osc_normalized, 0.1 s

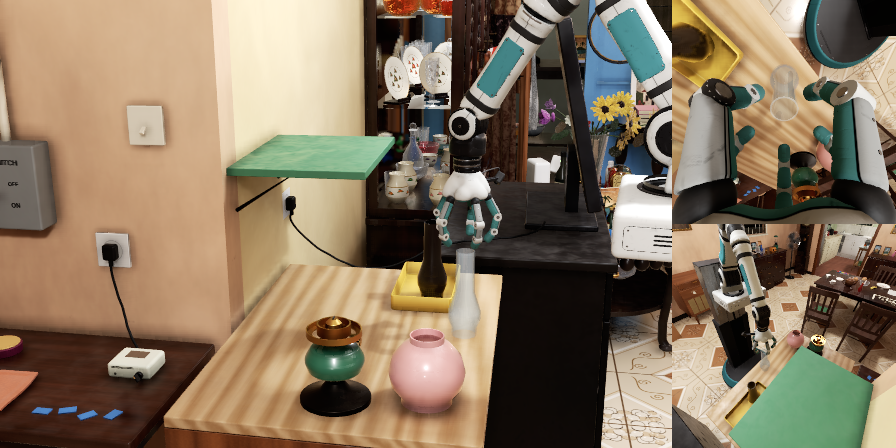R 484 -100 235, 0 0 -100, 0 100 0, 82, tips 0 -49 147, 46 -15 146, 29 40 147, -28 40 147, -46 -15 147. Base. Camera 116 1706 803, 33 -90 -28, -94 -34 -2

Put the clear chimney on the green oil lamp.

[-0.004, -0.007, -0.048, 0.000, 0.000, 0.000, 0.02, 0.000, 0.022, 0.000, -0.021, 0.007, 0.000, -0.010, -0.014, -0.001, 0.014, -0.020, 0.000, 0.021, 0.008, 0.000, 0.000, 0.000, 0.000]
